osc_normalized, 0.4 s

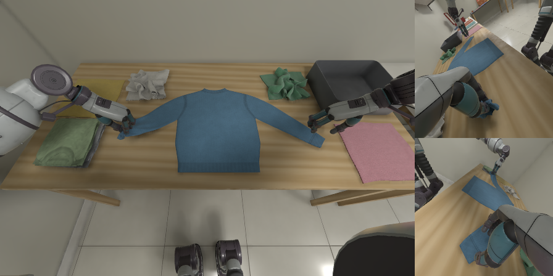R 496 -514 852, 1 0 -100, 26 97 0, 56, tips 21 19 153, 30 96 154, 6 96 154. L 580 289 854, 1 7 -100, 3 100 7, 0, tips 20 -46 154, 28 -64 155, 6 -61 154. Base. Head -6 60. Camera 200 -7 1380, 50 -5 -86, -11 -99 0

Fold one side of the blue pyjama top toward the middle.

[0.000, 0.000, 0.000, 0.000, 0.000, 0.000, 0.06, 0.000, 0.000, 0.000, 0.000, 0.000, 0.000, 0.000, 0.000, 0.000, -0.033, -0.209, 0.236, 0.085, -0.019, -0.039, 1.00, 0.000, 0.000, 0.000, 0.000, 0.000, 0.000, 0.000, 0.000, 0.000, 0.000, 0.000, 0.000, 0.000, 0.000]
